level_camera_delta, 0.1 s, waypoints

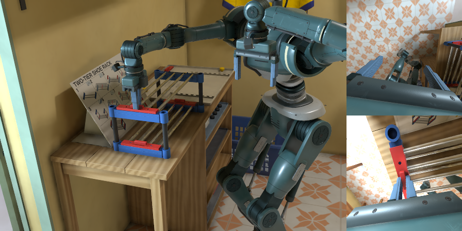R -162 579 1360, -1 100 0, 36 0 93, 11. L 230 432 1178, 1 100 1, -78 0 63, 110. Base. Camera 784, -2 42 91, 100 5 0

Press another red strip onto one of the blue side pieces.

R500506500500502500489 L500500500 B500500500
